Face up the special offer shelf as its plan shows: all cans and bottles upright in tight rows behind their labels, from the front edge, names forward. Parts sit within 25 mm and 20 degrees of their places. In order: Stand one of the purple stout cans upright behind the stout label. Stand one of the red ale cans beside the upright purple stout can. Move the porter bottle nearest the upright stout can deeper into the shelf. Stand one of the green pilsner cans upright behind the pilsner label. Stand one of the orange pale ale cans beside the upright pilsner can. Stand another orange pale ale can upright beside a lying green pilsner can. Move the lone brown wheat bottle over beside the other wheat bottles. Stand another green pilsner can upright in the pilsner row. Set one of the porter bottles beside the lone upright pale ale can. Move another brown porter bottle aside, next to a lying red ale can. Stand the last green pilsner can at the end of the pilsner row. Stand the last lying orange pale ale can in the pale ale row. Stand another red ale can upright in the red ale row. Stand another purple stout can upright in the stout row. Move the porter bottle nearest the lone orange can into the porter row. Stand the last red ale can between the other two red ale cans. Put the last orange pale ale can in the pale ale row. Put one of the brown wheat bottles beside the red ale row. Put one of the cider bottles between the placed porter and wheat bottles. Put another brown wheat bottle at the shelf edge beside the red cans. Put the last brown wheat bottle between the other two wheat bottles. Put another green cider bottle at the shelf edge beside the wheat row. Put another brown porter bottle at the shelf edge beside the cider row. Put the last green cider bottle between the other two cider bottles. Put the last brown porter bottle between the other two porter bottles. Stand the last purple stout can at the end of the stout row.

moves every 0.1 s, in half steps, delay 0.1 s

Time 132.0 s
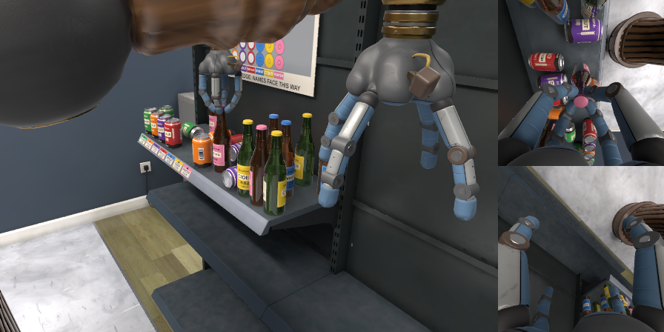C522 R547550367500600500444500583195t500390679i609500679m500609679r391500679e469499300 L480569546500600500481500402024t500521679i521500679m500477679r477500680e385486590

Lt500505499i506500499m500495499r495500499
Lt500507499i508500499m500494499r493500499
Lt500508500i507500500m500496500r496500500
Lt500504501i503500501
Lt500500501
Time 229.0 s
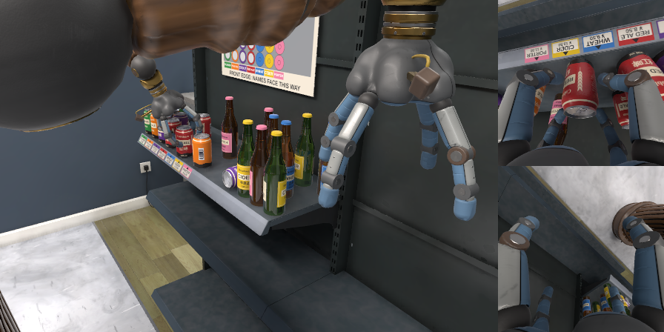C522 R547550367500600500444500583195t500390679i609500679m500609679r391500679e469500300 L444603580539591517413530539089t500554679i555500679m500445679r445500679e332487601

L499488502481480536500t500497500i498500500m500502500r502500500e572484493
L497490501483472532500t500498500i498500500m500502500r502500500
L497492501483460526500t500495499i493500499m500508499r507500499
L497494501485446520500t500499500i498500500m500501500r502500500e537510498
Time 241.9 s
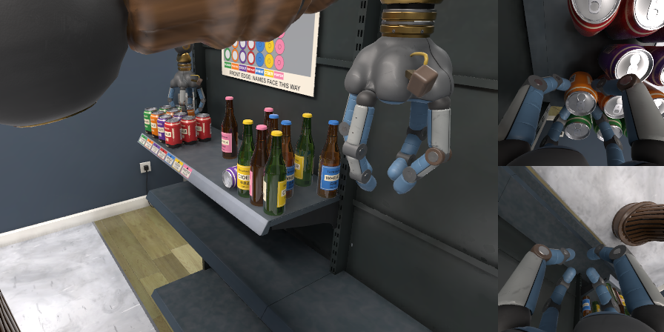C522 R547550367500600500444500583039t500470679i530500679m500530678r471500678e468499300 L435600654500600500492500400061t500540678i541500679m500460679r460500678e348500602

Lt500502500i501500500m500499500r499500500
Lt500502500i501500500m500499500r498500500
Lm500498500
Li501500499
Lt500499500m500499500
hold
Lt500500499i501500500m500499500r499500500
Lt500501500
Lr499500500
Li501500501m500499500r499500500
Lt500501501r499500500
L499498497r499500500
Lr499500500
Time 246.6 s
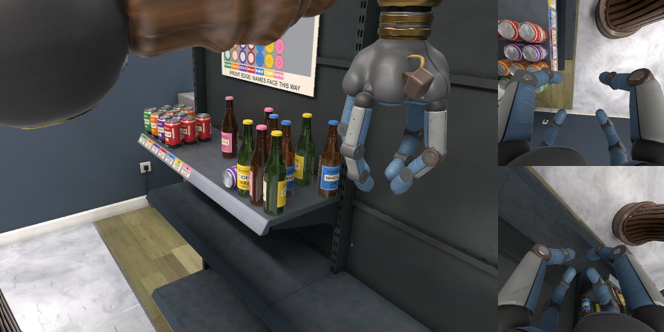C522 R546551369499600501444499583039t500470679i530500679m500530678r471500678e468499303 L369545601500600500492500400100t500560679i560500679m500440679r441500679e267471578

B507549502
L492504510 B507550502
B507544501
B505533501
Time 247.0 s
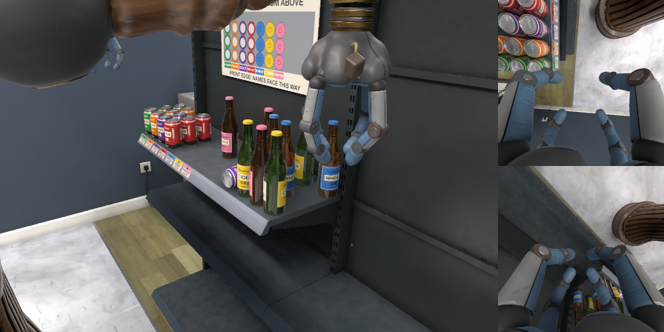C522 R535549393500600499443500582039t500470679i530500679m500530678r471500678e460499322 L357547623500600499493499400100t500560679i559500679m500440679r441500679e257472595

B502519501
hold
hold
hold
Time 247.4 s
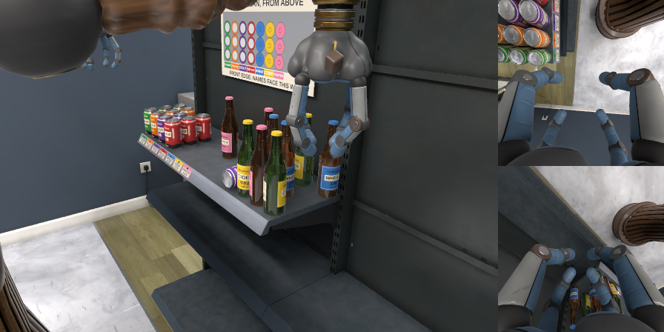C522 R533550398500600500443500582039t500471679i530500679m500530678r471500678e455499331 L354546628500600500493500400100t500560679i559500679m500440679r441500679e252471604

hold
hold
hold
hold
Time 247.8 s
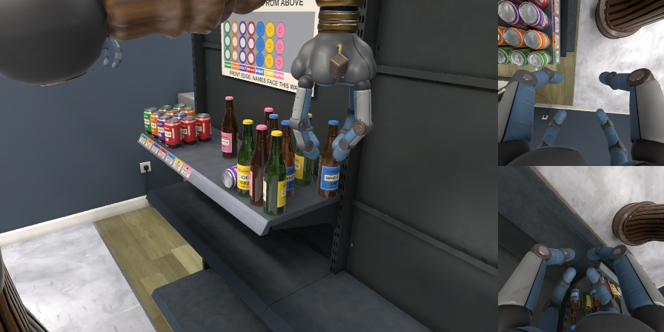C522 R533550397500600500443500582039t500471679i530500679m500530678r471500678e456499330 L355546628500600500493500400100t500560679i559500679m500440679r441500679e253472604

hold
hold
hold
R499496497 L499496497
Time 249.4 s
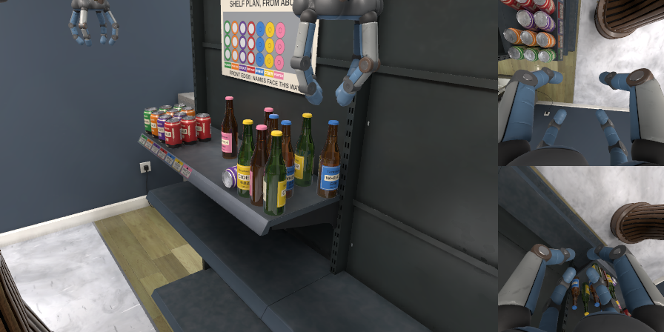C522 R533527398500600500443500582039t500471679i530500679m500530678r471500678e456477330 L354524628500600500493500400100t500560679i559500679m500440679r441500679e252450604

L497498497
hold
R498496499
Rt500497500i503500500m500503500r497500500
R498498506500506500500r496500500
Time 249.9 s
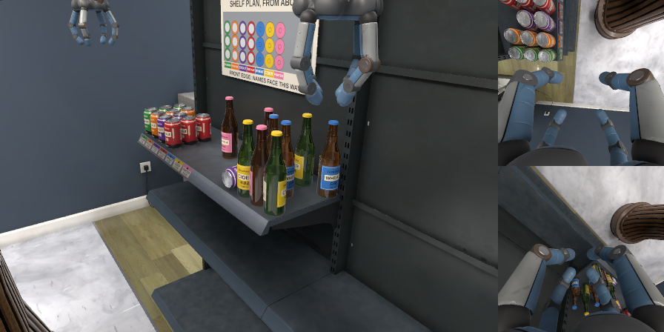C522 R533527398500600500443500582040t500471679i530500679m500530678r471500678e455477330 L354524628500600500493500400100t500560679i559500679m500440679r441500679e252449604

R501498515501512498500
R504498531501524496500
R507498547501538496500
R512498563502550494500
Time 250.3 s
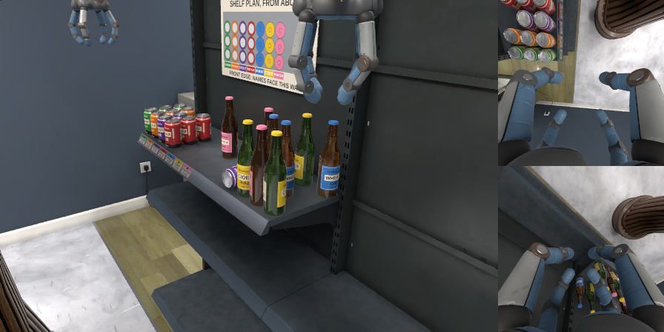C522 R534527401501600500452500588045t500468679i532500679m500532678r467500678e457477332 L354524628500600500493500400100t500560679i559500679m500440679r441500679e252449604

R516498577505558493500e541494535 L497500501
R517498586506566494500e545492541
R515496590506572494500e548494546
R517498593509574493500e548494550
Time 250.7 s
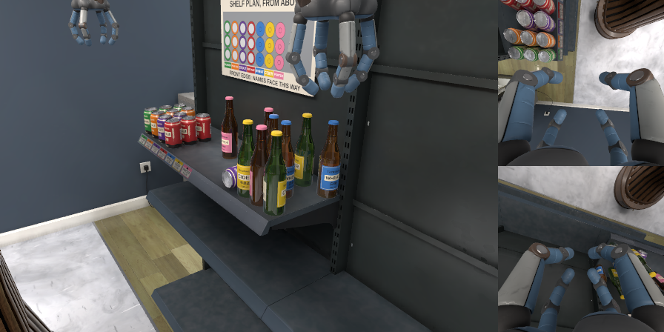C522 R538527418506600502495499600045t500468679i533500679m500532678r467500678e466476339 L354524628500600500493500400100t500560679i559500679m500440679r441500679e252449604

R519498593509574493500
R519498593511574493500
R518500595513574492500e547502561
R518498595515576493500e545500564
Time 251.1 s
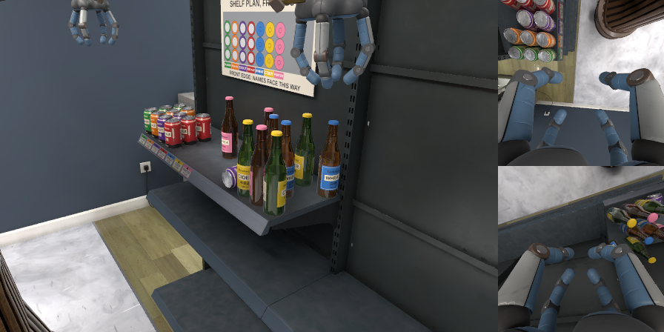C522 R543527439512599503550492586045t500468679i533500679m500532678r467500678e477475352 L354524628500600500493500400100t500560679i559500679m500440679r441500679e252449604

R517500597517576493500e543504566
R519506598517578493500e543508572
R520520600519578494500e545518579
R522536603521578495500e540534579
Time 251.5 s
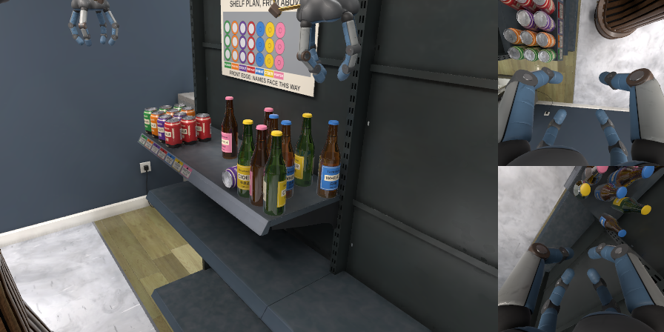C522 R548528462519598504589481541045t500468679i533500679m500532678r467500678e487475367 L354524628500600500493500400100t500560679i559500679m500440679r441500679e252450603

R521556598521576495500e534544579 Le503500503
R517578591521572495500e528558577
R516584582521564495500e521560569
R513590568518554496500e513564560
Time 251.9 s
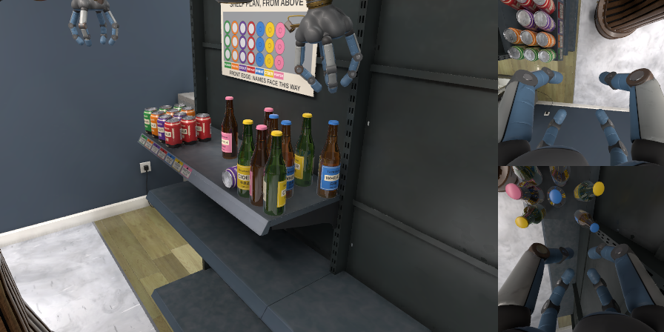C522 R553540484525597506595477482045t500468679i533500679m500532678r467500678e495484384 L354524628500600500493500400100t500560679i559500679m500440679r441500679e252449604

R510582552515542494500e506562544
R505560534512528496500e503548535
R502538518507516498500e501528522
R501514503503508497500e501512511
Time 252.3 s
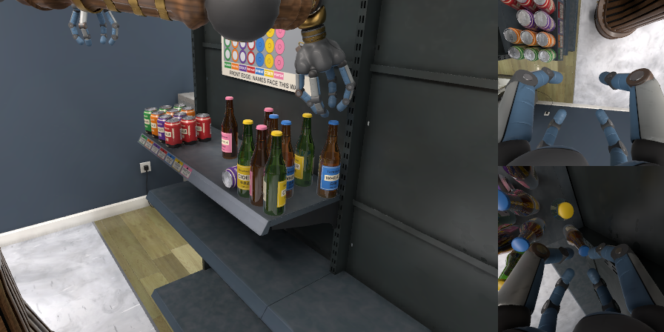C522 R556558498529595507583479449045t500468679i533500679m500532678r467500678e497496395 L354524628500600500493500400100t500560679i559500679m500440679r441500679e252449603

R499502496503502499500
hold
R499500497
hold
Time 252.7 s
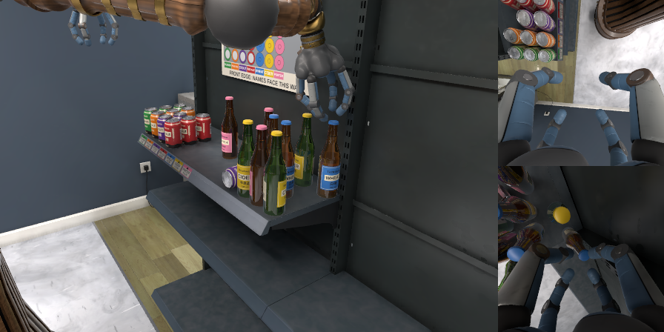C522 R556560498530595508581479445045t500468679i533500679m500532678r467500678e497498395 L354524628500600500493500400100t500560679i559500679m500440679r441500679e252449603

hold
hold
R499498496
hold
hold
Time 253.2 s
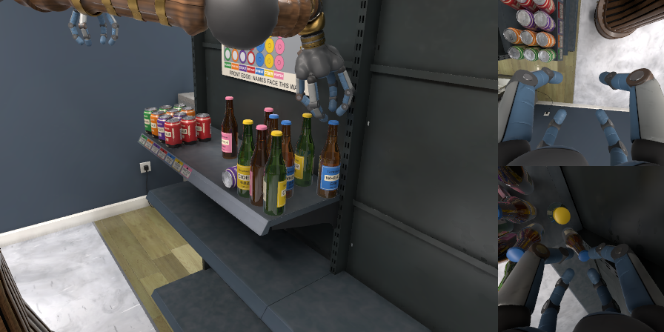C522 R556560498530595508581479446045t500468679i533500679m500532678r467500678e497498395 L354524628500600500493500400100t500560679i559500679m500440679r441500679e252449603

hold
R503514497
R507532498
R511544499
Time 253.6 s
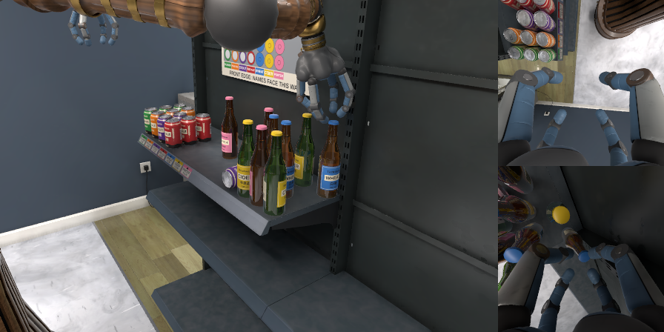C522 R557562498530595508581479446045t500468679i533500679m500532678r467500678e496499396 L354524628500600500493500400100t500560679i559500679m500440679r441500679e252449603

R513546498t500503500i498500500m500498500r502500500e499520515
R509532499t500508500i492500500m500493500r507500500
R503514499501500498500t500505500i495500500m500496500r504500500
R499504497t500505500i495500500m500496500r504500500
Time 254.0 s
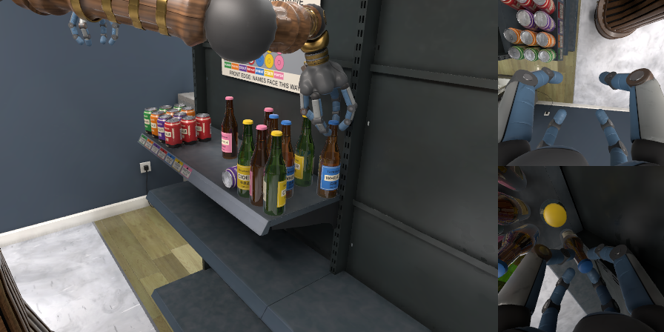C522 R559571499530595508581479446037t500473679i529500679m500529679r471500679e496503397 L354524628500600500493500400100t500560679i559500679m500440679r441500679e252449603

Rt500505500i495500500m500495500r504500500
Ri495500500
Rt500505500i500500499m500495500r504500500
Rt500505500i501500499m500498500r505500500
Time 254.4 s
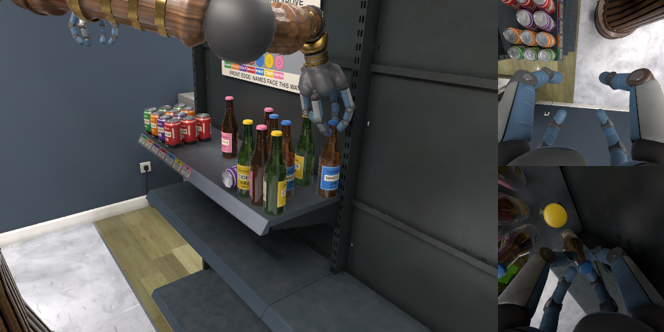C522 R559571499530595508581479446027t500478679i525500680m500525679r475500679e496503397 L354524628500600500493500400100t500560679i559500679m500440679r441500679e252449603

Rt500505500m500501500
Rt500500499m500501500r505500500
Rt500499499r505500500
Rr505500500
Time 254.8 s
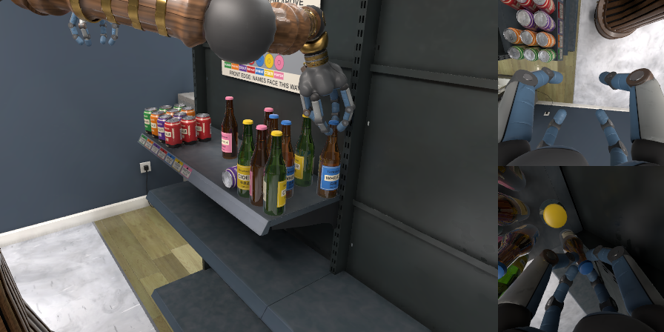C522 R559571499530595508581479446026t500480679i526500679m500526679r480500679e496503397 L354524628500600500493500400100t500560679i559500679m500440679r441500679e252449603

Rr505500500
Rt500504498i493500497m500491496r507500496
Rt500514492i479500489m500478488r520500487
Rt500522487i467500480m500467479r532500477
Rt500521487i467501480
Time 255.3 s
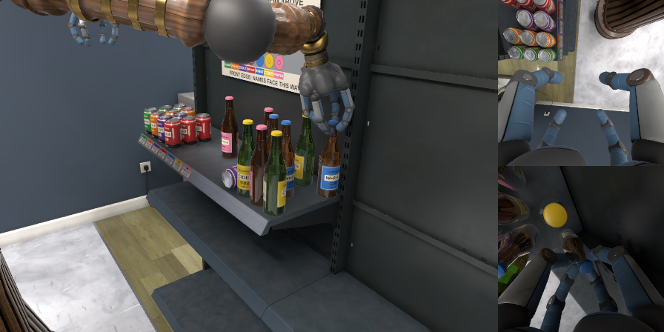C522 R559571499530595508581479446021t500482678i526499678m500523678r484500678e496503397 L354524628500600500493500400100t500560679i559500679m500440679r441500679e252449603

Rt500517490i472501483m500472483r527501482e497526509
Re491552514
Re488558517
Re485560520
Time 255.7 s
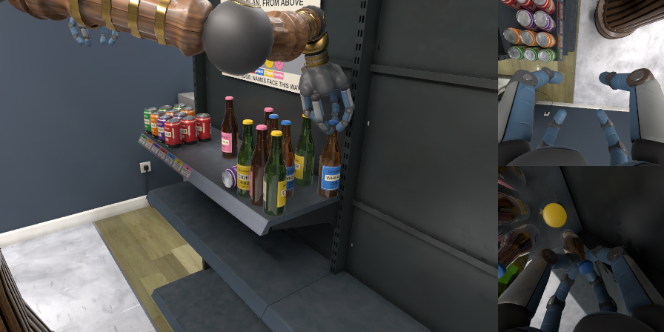C522 R559571499530595508581479446020t500483677i525500678m500522678r485500678e495509398 L354524628500600500493500400100t500560679i559500679m500440679r441500679e252449603

Re483560524
Rt500520488i468501480m501469480r530501479e483556524
Rt500519488i469501481m501470481r529501480e484554528
Rt500517490i472501483m501472483r526501482e483552532
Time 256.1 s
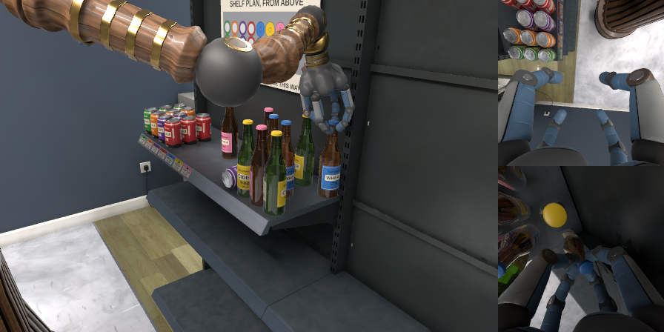C522 R560571499530595508581479446019t500483677i525500678m500522678r485500678e491522401 L354524628500600500493500400100t500560679i559500679m500440679r441500679e252449603

R498496499t500520488i468501480m501469480r530501479e482548534
Rt500522485i464501476m501465476r533501475e482544534
Rt500520487i468501479m501469479r530501478e482542534
Rt500519488i469501481m501470481r529501480e479540535
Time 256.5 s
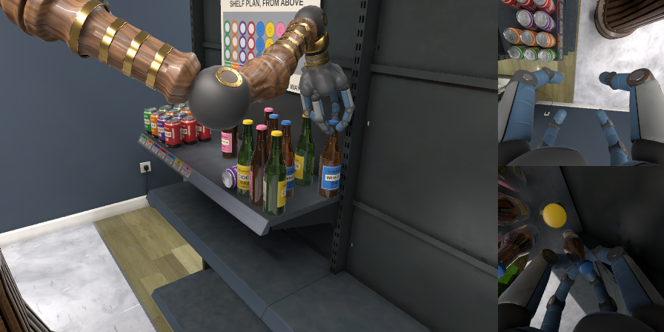C522 R560571499529595508581480446019t500483677i525500678m500522678r485500678e486534407 L354524628500600500493500400100t500560679i559500679m500440679r441500679e252449603

Rt500517490i472501483m501472483r526501483e479538537
Rt500519488i468501480m501469480r530501479e481536538
Rt500522485i464501476m501465476r533501475e481534538
Rt500525483i461501473m501462473r536501472e481530538
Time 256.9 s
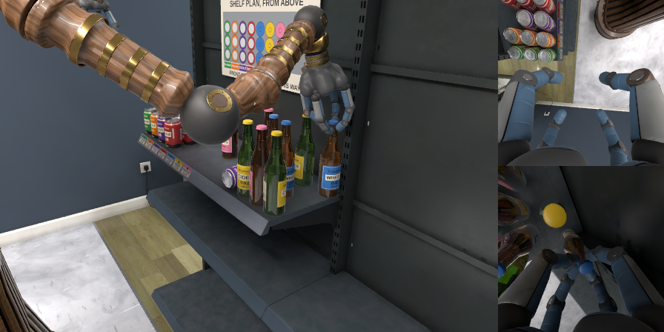C522 R560571499529595508581480446019t500483677i525500678m500522678r485500678e481543414 L354524628500600500493500400100t500560679i559500679m500440679r441500679e252449603

Re480526540
Rt500522485i465501476m501465476r533501475e480526540
Rt500521486i466501477m501466477r532501477e480524540
Rt500522485i465501476m501465476r533501475e482520540
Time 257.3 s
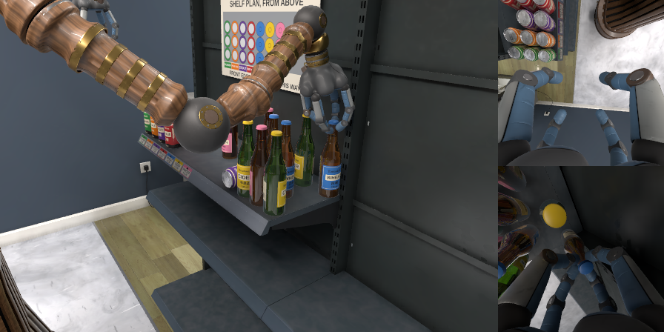C522 R560571499530595508581479446019t500483677i524500678m499522678r485500678e477550422 L354524628500600500493500400100t500560679i559500679m500440679r441500679e252449603

Rt500524483i461501473m501462473r536501472e482518540
Re482516540
Rt500522485i465501476m502465476r533501476e482514540
Rt500524483i461501472m502462472r536501472e483512538
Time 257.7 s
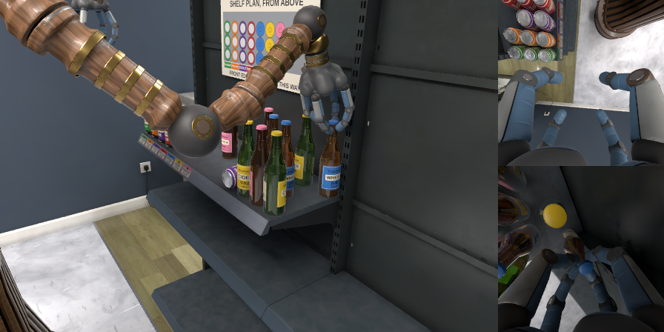C522 R560571499530595508581479446019t500483677i524500678m499522678r485500677e472555431 L354524628500600500493500400100t500560679i559500679m500440679r441500679e252449603

Re483512538
Rt500520488i467501479m502468479r530501479e483510538
Rt500516490i472501483m502472483r525501483e483508538
Re483506538
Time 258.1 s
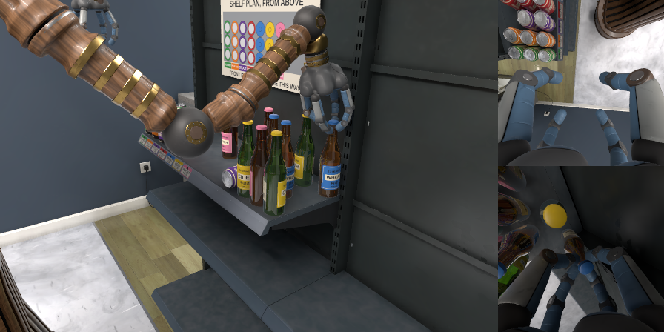C522 R559571499530595508581479446019t500483677i524500678m500522678r485500678e467558439 L354524628500600500493500400100t500560679i559500679m500440679r441500679e252449603

Re484504539
Re484504539
Rt500518488i469501481m502470481r527501481e484502539
Re483500538
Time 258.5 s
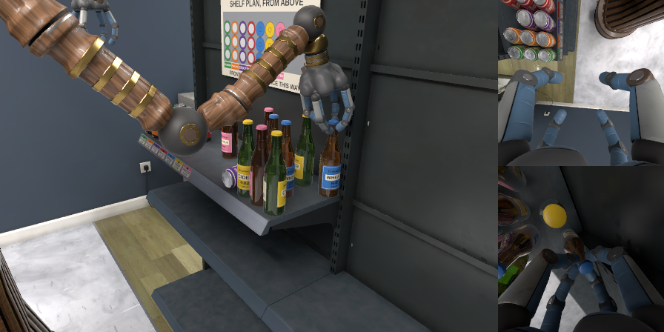C522 R560571499530595508581479446019t500483677i525500678m500522678r485500678e463560447 L354524628500600500493500400100t500560679i559500679m500440679r441500679e252449603

Re484500539
Re485500537
Rt500517490i471501482m502471482r526502483e485498537
Rm502472483e484494539
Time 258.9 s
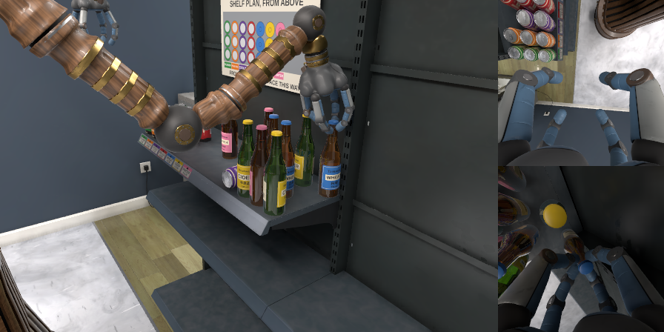C522 R559571499530595508581479446019t500483677i524500678m500522678r485500678e459560455 L354524628500600500493500400100t500560679i559500679m500440679r441500679e252449603

Rr525502483e484494539
Re484494539
Re484492539
Rt499520487i468501479m502468479r529502480e484490539
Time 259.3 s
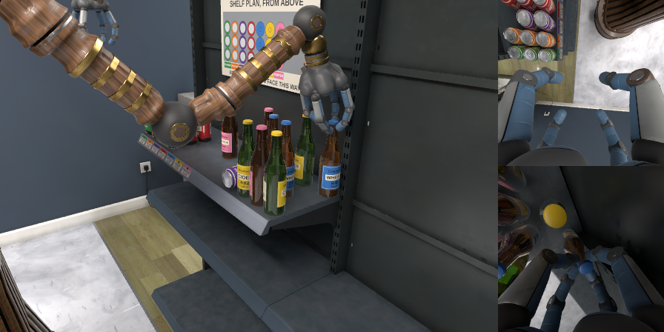C522 R559571499530595508581479446019t500483677i524500678m500522678r485500678e456560463 L354524628500600500493500400100t500560679i559500679m500440679r441500679e252449603

Rt499517489i471501482m502472482r525502483e484488539
R499490496t499518489i469501481m502470481r527502482
R499476496e504486518
R499450496t499521486i466502477m502467477r531502478
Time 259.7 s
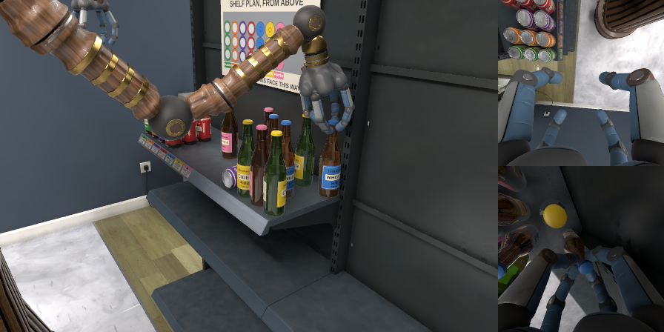C522 R559571499530595508581479446019t500483677i524499678m500522678r485500678e453558470 L354524628500600500493500400100t500560679i559500679m500440679r441500679e252449603

R497422497t499524484i462502474m502463474r534501475
R497398497t499525483i461502472m502462472r535501473e529448533
R499394496t499525483e515430567
R499394497t499524483e501412596
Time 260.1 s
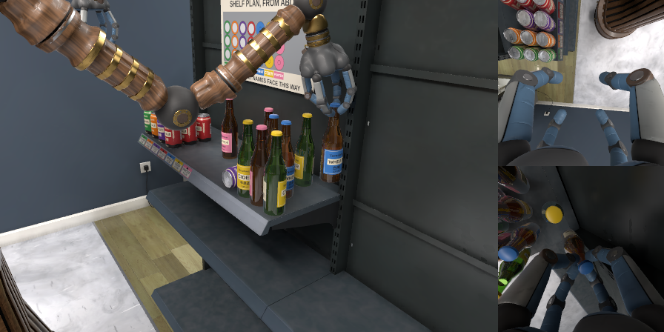C522 R560556499530595508581479446019t500483677i524500678m500522678r485500678e457551475 L354524628500600500493500400100t500560679i559500679m500440679r441500679e252449603

R494386504e493394606
R489374507498502499500e493378599
R483368513497506501500e490370590
R476368521497508501500e485368580
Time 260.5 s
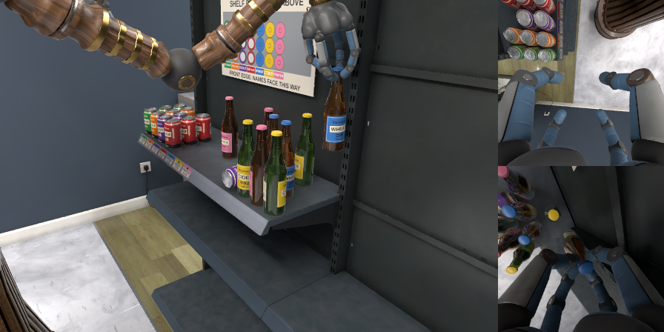C522 R559531500530595509581479445019t500483677i524500678m499522678r485500677e456529496 L354524629500600500493500400100t500560679i559500679m500440679r441500679e252449603

R467382533497512501500e471380571
R457404544497516501500e451394568
R447436556499518502500e430406569
R439464568499522502500e414420566
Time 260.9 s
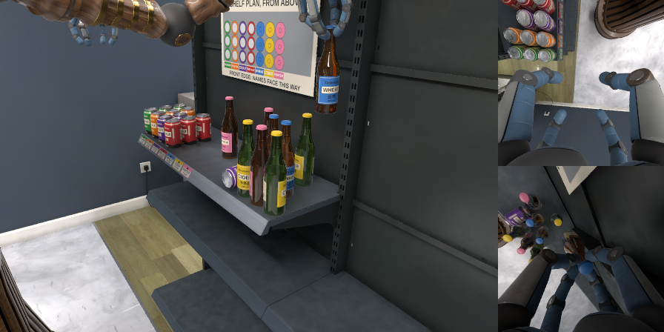C522 R552507507529595506576480438019t500483677i524500678m499522678r485500677e449503512 L354524628500600500493500400100t500560679i559500679m500440679r441500679e252449603

R430482580499526502500e396430562
R421490589499528504500e386424556
R412494596499532504500e379416549
R407494603497534501500e397448534
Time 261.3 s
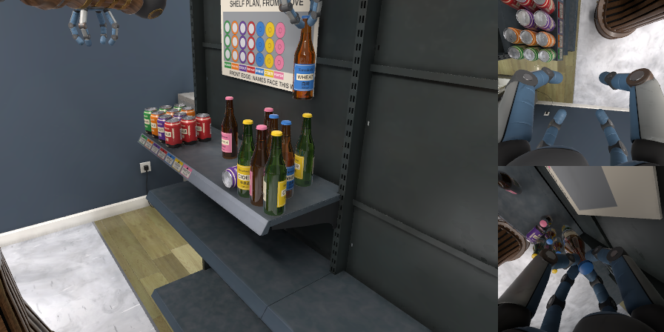C522 R537503524527596501564483425019t500483677i524500678m499522678r485500677e427486526 L354524629500600500493500400100t500560679i559500679m500440679r441500679e252449603

R404494607497534501500e419484519 Le506504506
R407496605499534502500e430476514
R409496604499532502500t499524484r535502474e435466509
R407494603500532500500e451480506
